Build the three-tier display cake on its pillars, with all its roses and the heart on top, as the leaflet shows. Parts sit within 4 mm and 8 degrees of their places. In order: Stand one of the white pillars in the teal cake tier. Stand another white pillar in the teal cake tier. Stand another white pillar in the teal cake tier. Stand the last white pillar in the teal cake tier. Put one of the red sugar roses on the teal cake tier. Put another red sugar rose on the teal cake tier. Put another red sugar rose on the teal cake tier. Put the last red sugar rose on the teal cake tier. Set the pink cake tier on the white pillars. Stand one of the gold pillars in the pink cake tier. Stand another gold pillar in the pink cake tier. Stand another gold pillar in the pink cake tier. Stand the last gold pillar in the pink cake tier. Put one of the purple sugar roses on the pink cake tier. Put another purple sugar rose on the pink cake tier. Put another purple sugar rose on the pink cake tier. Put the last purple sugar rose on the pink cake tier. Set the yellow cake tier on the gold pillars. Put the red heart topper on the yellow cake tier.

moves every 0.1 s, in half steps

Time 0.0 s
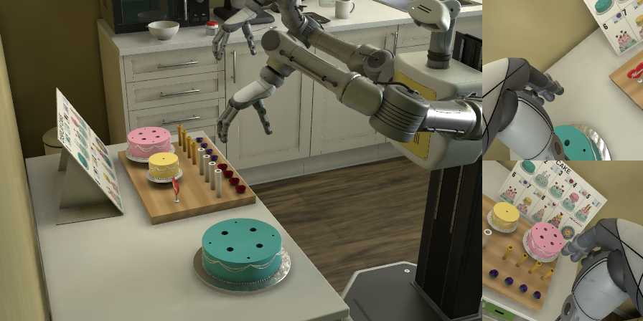C526 R495645735500600500405500470104t509490633i525612635m507613635r489613631e558645805 L501659609500600500595500530104t509510633i525388635m506387635r489387631e584623553

R504498499 L502498498
hold
Rr500489501
Rr499455493
Ri501500500r499437468
Rr500449443
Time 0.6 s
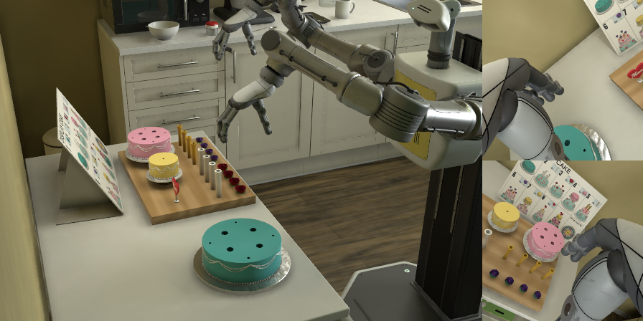C526 R495645735500600500405500470104t509490633i525612635m507613635r488554610e558645805 L501659609500600500595500530104t509510633i525388635m506387635r489387631e584623554

Rr500478451
hold
Rr501500493
Rr501500498
B501504499
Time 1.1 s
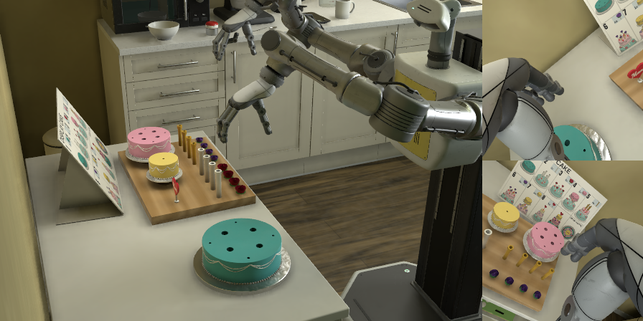C526 R495645735500600500405500470104t509490633i526612635m507613635r489543572e558645805 L501659609500600500595500530104t509510633i525388635m506387635r489387631e584623554

B505515496
B510530491
B515542488
B518550487
B518552486
